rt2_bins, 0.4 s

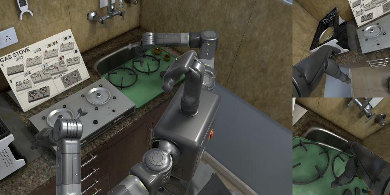R 475 -488 939, 2 0 -100, 81 -59 1, 96, tips 14 -27 114, 21 121 114, 4 121 115, -13 122 112, -29 118 91. L 394 308 1112, 0 0 -100, -100 0 0, 96, tips 15 12 123, 21 -106 124, 4 -106 125, -13 -107 122, -28 -104 102. Base. Camera -129 724 2039, 27 -63 -72, -89 -45 6

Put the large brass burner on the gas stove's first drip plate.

0 117 50 126 127 129 157 0 128 128 128 128 128 128 128 128 128 128 128 128 128 128 128 128 128 128 128 128 128 0 128 128 128 128 128 128 128 128 128 128 128 128 128 128 128 128 128 128
